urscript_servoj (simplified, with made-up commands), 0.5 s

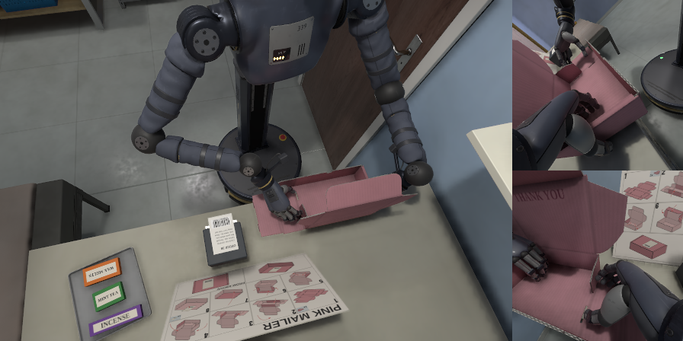R joints 19 46 -57 117 8 -42 96, 455 -74 865, 10 64 -76, 99 -15 0, 61, tips 15 9 124, 21 85 125, 4 85 125, -13 85 121, -28 87 109. L joints 32 24 -29 78 69 -90 -77, 509 155 838, 2 3 -100, 18 98 3, 67, tips 15 -5 124, 22 -87 125, 4 -87 125, -13 -83 122, -28 -85 109. Torso joints 759. Base. Camera 634 -320 1739, -35 17 -92, 36 93 4
right: servoj([0.3368, 0.7966, -1.0033, 2.0409, 0.1465, -0.7391, 1.6742])
right: rq_move(94)
right: set_thumb([0.015, 0.009, 0.124])
right: set_index([0.021, 0.085, 0.125])
right: set_middle([0.004, 0.085, 0.125])
right: set_ring([-0.013, 0.085, 0.121])
right: set_little([-0.028, 0.087, 0.109])
left: servoj([0.5652, 0.4156, -0.5109, 1.3581, 1.2043, -1.5668, -1.3520])
left: rq_move(76)
left: set_thumb([0.015, -0.005, 0.124])
left: set_index([0.022, -0.087, 0.125])
left: set_middle([0.004, -0.087, 0.125])
left: set_ring([-0.013, -0.083, 0.122])
left: set_little([-0.028, -0.085, 0.109])
set_torso([0.759])
set_base([0.000, 0.000, 0.0000])

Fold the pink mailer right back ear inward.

right: servoj([0.3286, 0.6321, -1.0141, 1.9529, -0.0576, -0.7563, 1.6816])
right: rq_move(98)
right: set_index([0.022, 0.082, 0.125])
left: servoj([0.5644, 0.4079, -0.5379, 1.3350, 1.1609, -1.5500, -1.3527])
left: set_thumb([0.015, -0.006, 0.125])
left: set_index([0.021, -0.088, 0.126])
left: set_middle([0.004, -0.086, 0.125])
set_torso([0.758])
set_base([0.000, 0.000, -0.0001])
